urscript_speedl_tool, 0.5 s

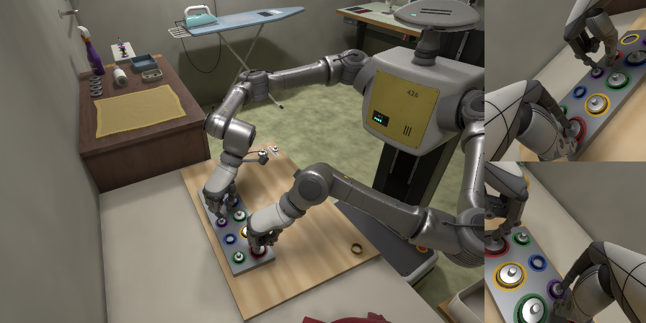R -97 650 584, 0 100 -1, -67 -1 -74, 8, tips 16 33 134, 17 67 135, 7 46 79, -11 44 71. L 12 650 471, -2 100 0, 99 2 12, 8, tips 16 -33 134, 17 -67 134, 7 -47 80, -11 -44 71. Base. Camera 713, -4 62 78, 100 7 0

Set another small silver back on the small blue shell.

speedl(in_tool([-0.076, -0.123, -0.035, 0.00, 0.00, 0.07]), a=5) # right
rq_move(227) # right
set_thumb([0.001, -0.005, 0.002]) # right
set_index([0.000, 0.001, -0.002]) # right
set_middle([0.001, 0.001, 0.003]) # right
set_ring([0.000, 0.000, 0.000]) # right
speedl(in_tool([-0.011, 0.101, -0.037, 0.00, 0.00, 0.25]), a=5) # left
rq_move(197) # left
set_thumb([-0.004, 0.020, 0.000]) # left
set_index([0.000, -0.020, 0.001]) # left
set_middle([0.000, 0.000, 0.000]) # left
set_ring([0.000, 0.000, 0.000]) # left
set_base([0.000, 0.000, 0.000])
